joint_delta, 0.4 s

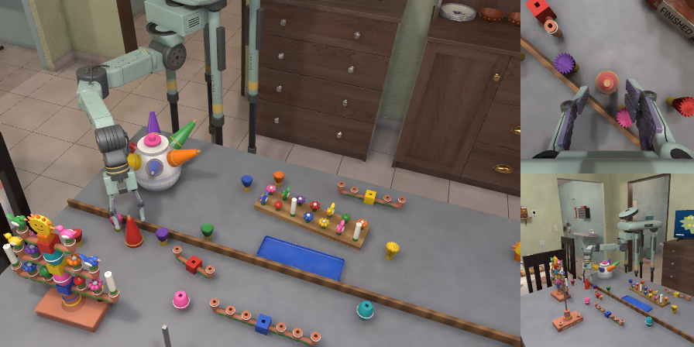R joints -1 96 -88 67 -87 74 8, 793 430 84, 17 29 -94, 87 -50 0, 59. Torso joints 608. Base. Camera 1292 1284 1085, -60 -45 -66, -63 78 3

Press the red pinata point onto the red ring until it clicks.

R482476483475485475492495 B500500500
